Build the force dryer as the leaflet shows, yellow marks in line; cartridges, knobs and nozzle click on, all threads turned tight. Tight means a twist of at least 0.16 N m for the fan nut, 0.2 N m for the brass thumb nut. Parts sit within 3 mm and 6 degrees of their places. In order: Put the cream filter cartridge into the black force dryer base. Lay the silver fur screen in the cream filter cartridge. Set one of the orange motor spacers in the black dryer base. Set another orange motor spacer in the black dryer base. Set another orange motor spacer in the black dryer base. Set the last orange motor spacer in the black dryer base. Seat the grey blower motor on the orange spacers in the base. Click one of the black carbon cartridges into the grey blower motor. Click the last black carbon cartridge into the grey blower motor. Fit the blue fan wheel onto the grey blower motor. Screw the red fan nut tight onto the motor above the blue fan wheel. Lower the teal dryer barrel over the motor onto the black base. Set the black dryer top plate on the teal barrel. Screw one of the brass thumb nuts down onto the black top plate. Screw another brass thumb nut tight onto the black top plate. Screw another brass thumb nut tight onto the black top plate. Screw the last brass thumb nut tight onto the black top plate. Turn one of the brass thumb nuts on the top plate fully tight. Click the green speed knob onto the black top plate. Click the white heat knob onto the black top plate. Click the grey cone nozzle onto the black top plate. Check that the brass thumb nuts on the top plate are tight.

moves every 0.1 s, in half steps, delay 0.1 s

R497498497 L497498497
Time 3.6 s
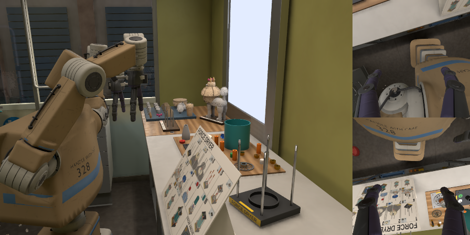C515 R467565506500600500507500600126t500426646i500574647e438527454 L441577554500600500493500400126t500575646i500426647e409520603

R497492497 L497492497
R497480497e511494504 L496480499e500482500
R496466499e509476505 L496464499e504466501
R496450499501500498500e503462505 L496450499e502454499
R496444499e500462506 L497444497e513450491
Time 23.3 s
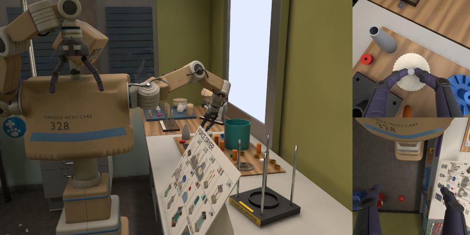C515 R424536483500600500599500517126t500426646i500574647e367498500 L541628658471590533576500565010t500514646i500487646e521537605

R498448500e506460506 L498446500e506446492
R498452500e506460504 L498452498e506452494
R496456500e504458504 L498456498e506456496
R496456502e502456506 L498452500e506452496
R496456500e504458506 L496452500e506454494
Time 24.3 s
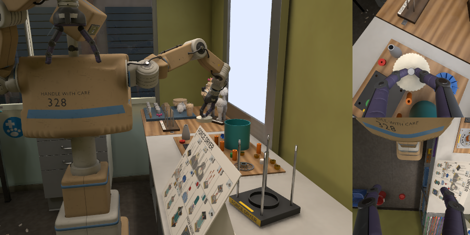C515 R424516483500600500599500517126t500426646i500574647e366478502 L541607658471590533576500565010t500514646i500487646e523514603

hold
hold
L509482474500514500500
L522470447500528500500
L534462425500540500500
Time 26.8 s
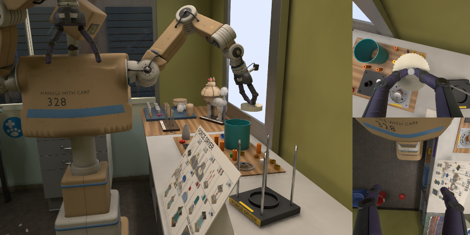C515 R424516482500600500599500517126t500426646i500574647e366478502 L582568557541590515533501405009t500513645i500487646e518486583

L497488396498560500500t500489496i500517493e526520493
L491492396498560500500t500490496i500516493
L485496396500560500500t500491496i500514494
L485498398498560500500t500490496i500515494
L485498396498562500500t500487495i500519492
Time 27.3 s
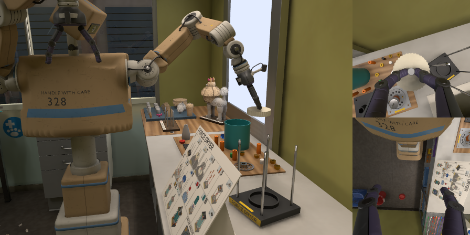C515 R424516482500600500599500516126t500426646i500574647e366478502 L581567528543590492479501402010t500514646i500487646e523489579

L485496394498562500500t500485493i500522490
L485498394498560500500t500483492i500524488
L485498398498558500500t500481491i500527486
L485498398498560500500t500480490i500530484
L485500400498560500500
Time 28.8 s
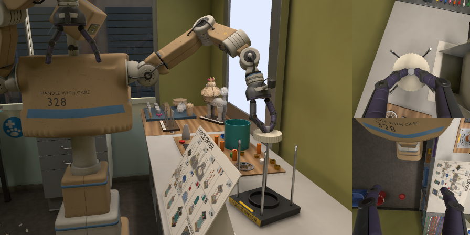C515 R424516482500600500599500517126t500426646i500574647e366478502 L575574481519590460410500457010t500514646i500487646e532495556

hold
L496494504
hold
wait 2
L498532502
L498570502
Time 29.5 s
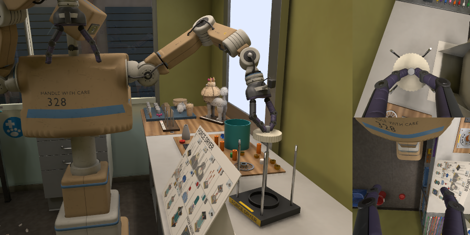C515 R424516482500600500599500517126t500426646i500574647e366478502 L575574482519590460410500457010t500514646i500487646e533496556

L500598502t500489496i500515494
L500604500t500487495i500518492
L498608500t500485493i500521490
L496610502t500483492i500524488
L496608502498500498500t500481491i500527486
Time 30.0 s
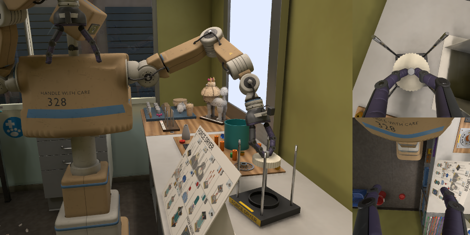C515 R424516482500600500599500517126t500426646i500574647e366478503 L575601481518590461410500457010t500513646i500487646e540511552

L498604502t500480490i500530484
L498588502
L498564504
L496532502
L496508502
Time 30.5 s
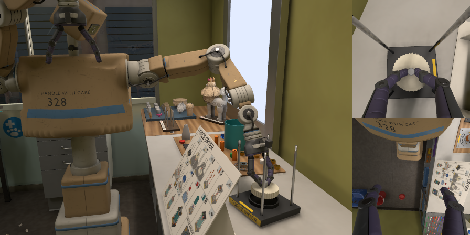C515 R424516482500600500599500517126t500426646i500574647e366478503 L575625481519590461410500457009t500513646i500487646e543524548

Lt500482491i500526486
Lt500489495i500517492
Lt500491496i500513494
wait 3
L498492502
hold
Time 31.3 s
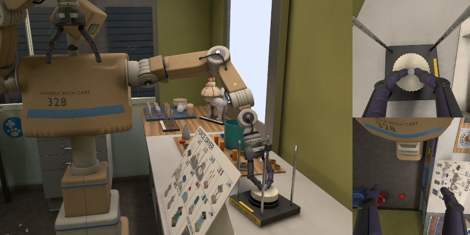C515 R424516482500600500599500517126t500426646i500574647e366478502 L575625481519590460410500457010t500513646i500487646e543524548

hold
hold
L494504504
L494512504
L494516504
L496514504498502502500
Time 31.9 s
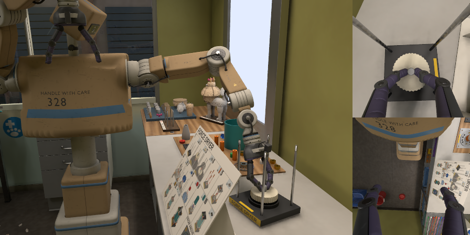C515 R424516482500600500599500517126t500426646i500574647e366478502 L575627481519590460410500457010t500513646i500487646e543525547

L496506502
L498500504500500500500
hold
hold
L498502502
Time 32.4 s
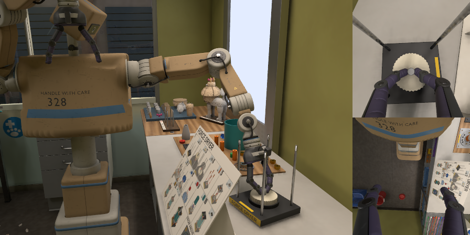C515 R424516482500600500599500517126t500426646i500574647e366478503 L575629481518590460410499457010t500513646i500487646e543526546

L498508502
L496506502
hold
Lt500489495i500518493
Lt500487494i500521491
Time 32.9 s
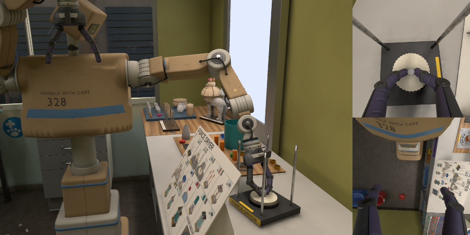C515 R424516482500600500599500517126t500426646i500574647e366478502 L575631481518590460410499457011t500513646i500486646e543527545

Lt500489495i500517493
Lt500496499i500506498
L496496504t500501500i500499500
Lt500504500i500497500
L496492502t500505500i500495500
L496464502
L498432502t500505500i500494500
L498404502t500512500i500488500e497462534
L496390502t500512500
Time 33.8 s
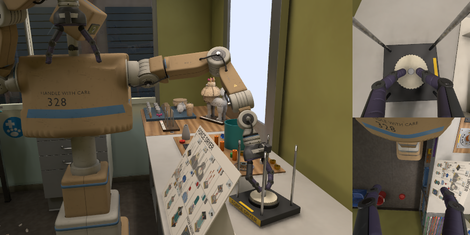C515 R424516482500600500599500517126t500426646i500574647e366478503 L575622481518590460410499457023t500520646i500480646e543522551

L496382504
L498386508
L499390520502496500500
L497394536500492500500
L498402558500490500500
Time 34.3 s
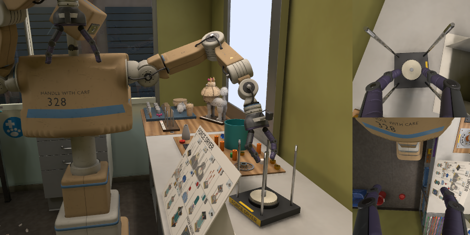C515 R424516482500600500599500517126t500426646i500574647e366478502 L575594483519590460410499456044t500531646i500470646e538505559

L498414576502486500500
L499432592502484500500
L499450600502482500500
L499472606502480500500
L498490610502480500500
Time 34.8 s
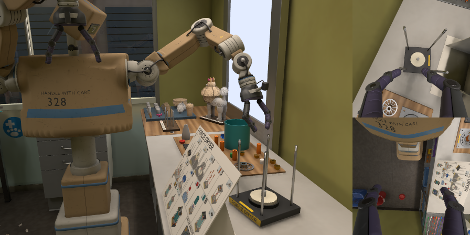C515 R424516482500600500599500517126t500426646i500574647e366478502 L575576505525590463417500444044t500531646i500470646e527495578

L497514606502480500500
L499534602502480500500
L499554594500482500500
L499566588500484500500
L498574578502486500500
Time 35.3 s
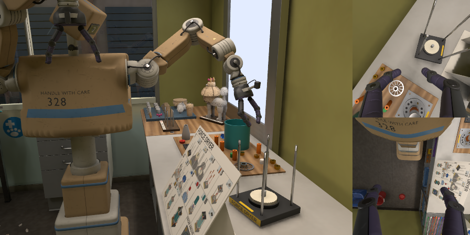C515 R424516482500600500599500517126t500426646i500574647e366478502 L575585532531589468428500430044t500531646i500470646e521497594

L498580572502486500500
L498584568502488500500
L498588568502488500500
L498588564500488500500
L498588564500488500500
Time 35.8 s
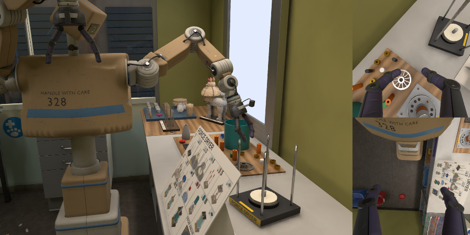C515 R424516482500600500599500517126t500426646i500574647e366478502 L576608550534590472436500423044t500531646i500470646e523507599

L496588562500488500500e514554514
L496584556502490500500e516558509
L497574538502492500500
L497560520
L498534508
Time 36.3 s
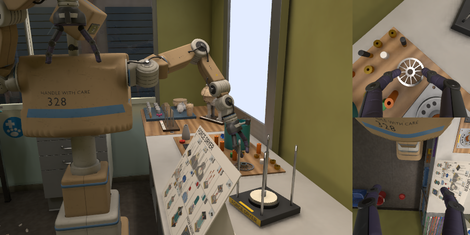C515 R424516483500600500599500517126t500426646i500574647e366478502 L576630563536590475443500418044t500531646i500470646e527521600

hold
hold
hold
L496510502t500498500i500503500
L494526500t500493499i500511498
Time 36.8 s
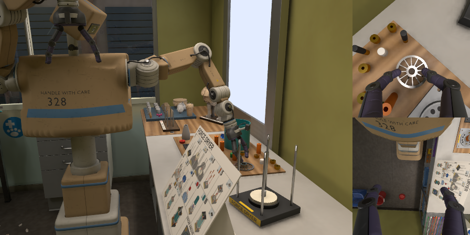C515 R424516482500600500599500517126t500426646i500574647e366478502 L576633563536590476444500417044t500531646i500470646e528522600

L496532498t500497500i500504500
L498528500498500498500t500491498i500513497
L498514502t500502501i500496501
L496504502
Li500492502
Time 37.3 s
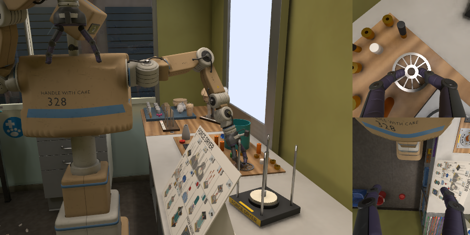C515 R424516482500600500599500517126t500426646i500574647e366478502 L576640563536590475444500417030t500524645i500478645e530527598

Lt500496501i500502501
Lt500495500
hold
Lt500494500i500505500
Lt500499500
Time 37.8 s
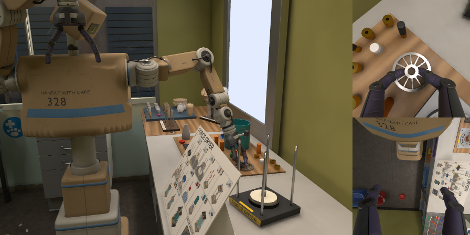C515 R424516482500600500599500517126t500426646i500574647e366478502 L576640563537590475444500417029t500523646i500477646e530527598

Li500505500
Lt500498499i500501500
Lt500491497i500509497
Lt500485495i500517494
Lt500481493i500523490
Lt500483494
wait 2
L498470486502504500500e494486504
L499440468502506500500e490466504
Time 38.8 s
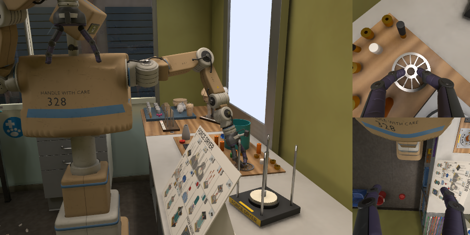C515 R424516482500600500599500517126t500426646i500574647e366478502 L575640563536590475443500418022t500519646i500480646e530526599

L498414452500510500500t500487495i500519493e486452504
L496402444498510500500t500488496i500517494e486450500
L496400442500512500500t500486495i500519493e488450494
L498398440500512500500t500485494i500522491e490454490
L498400440500512500500t500484494i500523491
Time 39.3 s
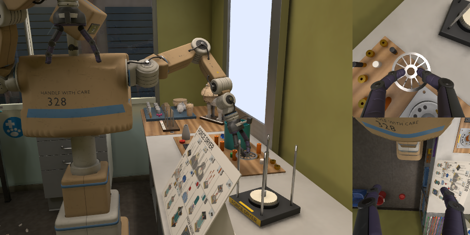C515 R424516482500600500599500517126t500426646i500574647e366478502 L575617549534590472436501423022t500519646i500480646e526512599

L498400440498510500500
L498404438498512500500
L498404434498512500500
L498406428500514500500
L498412424500514500500
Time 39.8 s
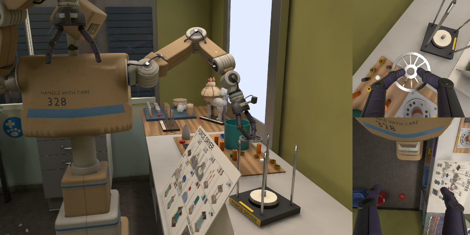C515 R424516482500600500599500517126t500426646i500574647e366478502 L575592532531590469429500430022t500519646i500480646e524502593

L497422418498516500500
L499432410498518498500
L499448402498518498500
L497464396498520500500
L496484390498522500500
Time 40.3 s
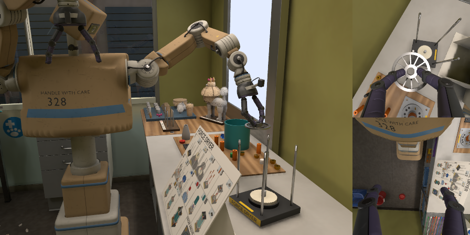C515 R424516482500600500599500517126t500426646i500574647e366478502 L575576508526590464419500442022t500519646i500480646e530498577

L497506394498520498500
L497536404498518498500
L497560420498516500500
L498576448498510500500
L497580474498506498500
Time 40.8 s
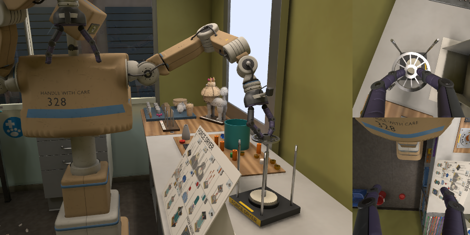C515 R424516482500600500599500517126t500426646i500574647e366478503 L575585483519590461410500456022t500519646i500480646e538506558

L498570492
L496558500
L496552502e514542496
L496552502t500487495i500520492
L498554502t500492497i500512496
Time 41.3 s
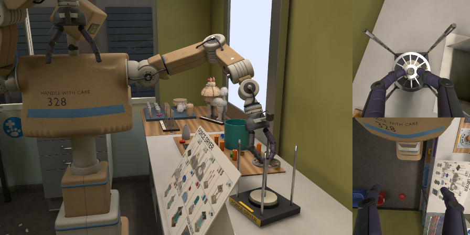C515 R424516482500600500599500517126t500426646i500574647e366478503 L575603481519590460410500457022t500519646i500480646e542516555

L498552502t500494498i500510497
L496552504t500492497i500513496
L496548504t500489497i500515495
L496548504t500488496i500518494
L498544504t500486495i500520492
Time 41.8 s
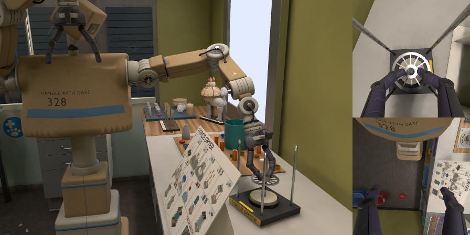C515 R424516482500600500599500517126t500426646i500574647e366478503 L575617481519590460410500457023t500520646i500480646e543524552

L498524504t500485494i500522491
L496504502t500484493i500523490
Lt500487495i500520492
Lt500492497i500513496
L498496504t500494498i500510497
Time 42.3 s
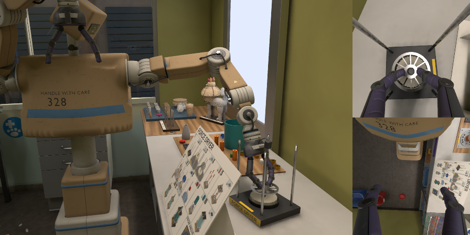C515 R424516482500600500599500517126t500426646i500574647e366478503 L575623481519590460410500457022t500519646i500480646e543525551

L498502504
L496508504
L494512504
L496512502
L496506504500500502500
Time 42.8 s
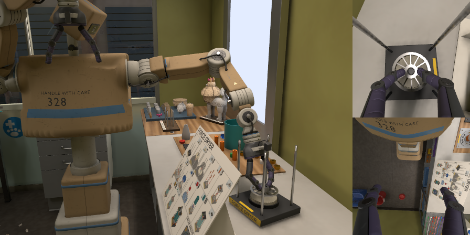C515 R424516482500600500599500517126t500426646i500574647e366478502 L574625481519590460410500457023t500520646i500480646e544527549

hold
hold
hold
L498502502
L498510502
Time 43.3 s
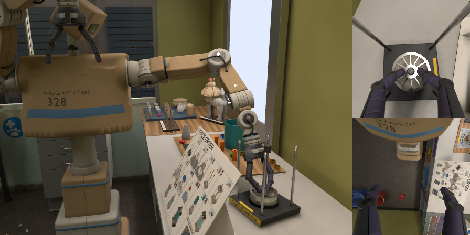C515 R424516482500600500599500517126t500426646i500574647e366478502 L574626481518590460410499457023t500520646i500480646e543527549

L498516502
L498512502
L496506504
hold
Lt500491497i500513495
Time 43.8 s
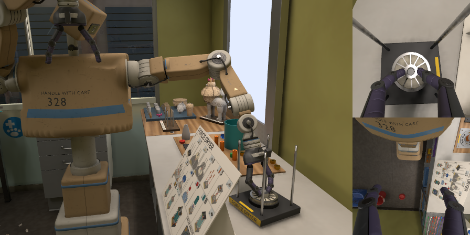C515 R424516482500600500599500517126t500426646i500574647e366478502 L575630481518590460410499457023t500520646i500480646e543528547

Lt500490496i500516494
Lt500491497i500513496
L498496504t500497499i500504499
L498494504t500501500i500499500
Lt500504500i500496500
L496490502t500505500i500495500
L496462502t500507500i500493500
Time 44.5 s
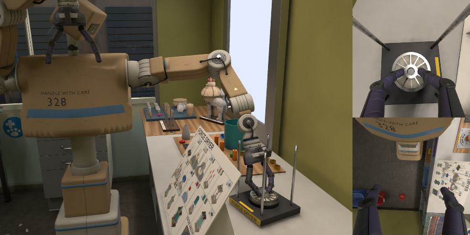C515 R424516482500600500599500517126t500426646i500574647e366478502 L575630481518590460410499457030t500523646i500477646e543528547

L496428502t500504500i500496500
L498400502e497468540
L496388502e495462530
L496380504502498500500
L496376510502494500500
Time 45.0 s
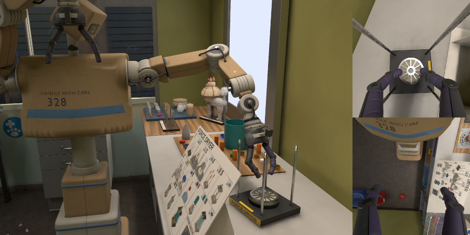C515 R424516482500600500599500516126t500426646i500574647e366478502 L574606481518590460410499457038t500527646i500473646e542519556

L497384524506484502500
L495388538510470504500
L494412554512452508500
L492432568514438512500
L492452576515432516500
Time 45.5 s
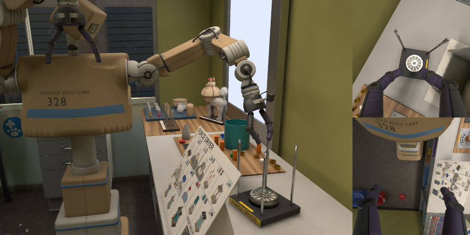C515 R424516482500600500599500517126t500426646i500574647e366478502 L574582492524593474428499430038t500527646i500473646e536503559

L494462578515430518500
L494470578513430520500
L494470578511428520500e482470491
L494476578507430520500e478466495
L494482578505432520500e482472499
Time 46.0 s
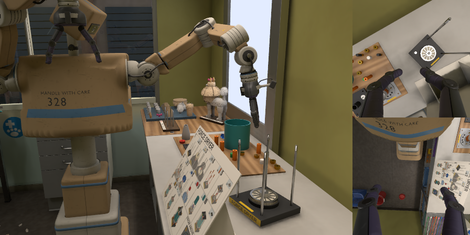C515 R424516482500600500599500517126t500426646i500574647e366478502 L573575512517598496482499402038t500527646i500473646e532495560

L495490580503430522500e488484506
L494498578499432522500e494494514
L496508576497434520500e501506528
L497514580495432518500e501510538
L495522580493432518500e504522550
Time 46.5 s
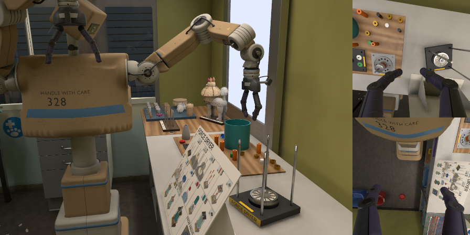C515 R424516482500600500599500517126t500426646i500574647e366478502 L572576532499600498544499410038t500527646i500473646e530494567

L495530580491432516500e506534564
L495540580486434514500
L495548582486432512500
L493556580484434511500
L493562580484434509500
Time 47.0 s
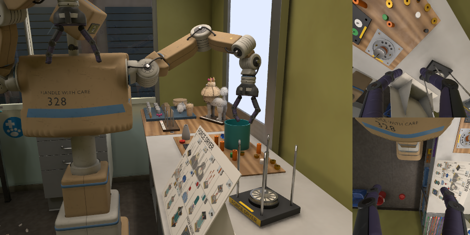C515 R424516483500600500599500517126t500426646i500574647e366478502 L572588552491598482588499452038t500527646i500473646e529505589

L491570580482432507500
L491570580480434505500
L491572580480434503500
L491572580480434499500
L490572574482436497500
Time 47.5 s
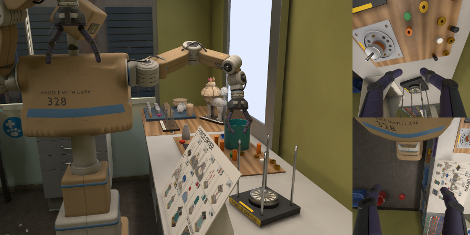C515 R424516483500600500599500517126t500426646i500574647e366478502 L571607573505592462599500511038t500527646i500473646e516522612

L490572568484440497500e438560552
L492566548490458496500e465528525
L495560528494476496500
L496538510
L498514504
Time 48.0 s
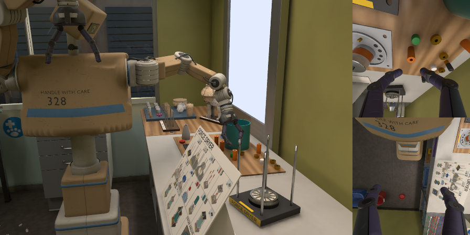C515 R424516483500600500599500516126t500426646i500574647e366478502 L570624583520588457590501543038t500527646i500473646e507533620

L498498502
hold
hold
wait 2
L500498498500498500500
hold
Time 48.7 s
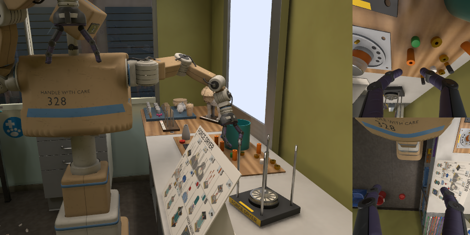C515 R424516483500600500599500517126t500426646i500574647e366478502 L570624583520588458590500543038t500527646i500473646e507533620

L498496500500500500500
hold
hold
L496518500t500499500i500501500
L496538498t500494498i500509498
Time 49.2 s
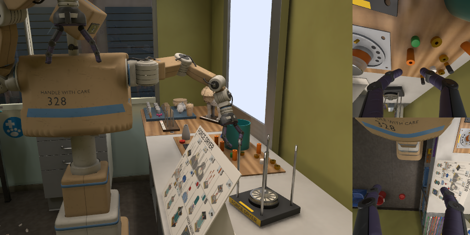C515 R424516483500600500599500517126t500426646i500574647e366478502 L570626583520588458590500543038t500527646i500473646e507534620

L498546498500502500500t500497500i500503500
L498540500t500493499i500509498
L498524502t500502501i500498501
Lt500494499i500510498
Lt500503501i500497502
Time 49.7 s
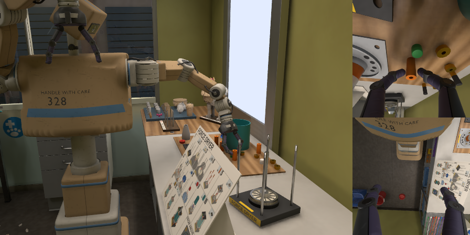C515 R424516483500600500599500517126t500426646i500574647e366478502 L570634583520588458591500542026t500522645i500480645e509540618

Lt500497501i500502501
Lt500497501i500502502
hold
Lt500495500i500505500
Lt500499499i500502499
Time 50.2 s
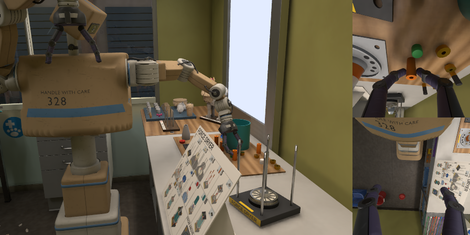C515 R424516483500600500599500517126t500426646i500574647e366478502 L570634583520588458591500542019t500518646i500483647e509540618

Lt500491497i500513495
Lt500483492i500525488
Lt500478490i500531484
hold
hold
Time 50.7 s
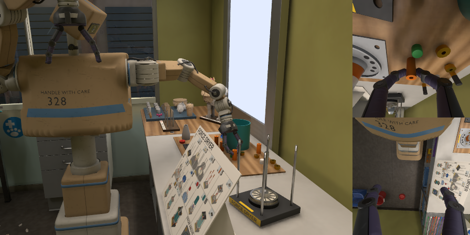C515 R424516483500600500599500517126t500426646i500574647e366478502 L570634583520588458591500542015t500516645i500485646e509540618

L498466492
L501434480
L505422456
L508424428
L513426412
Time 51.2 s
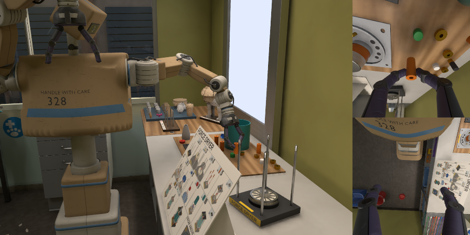C515 R424516483500600500599500516126t500426646i500574647e366478502 L571620574520589458590500543015t500516645i500485646e509531618

L513430410498500500500
L513430408
L511430410
L511430410e539482465
L511430412e541486461
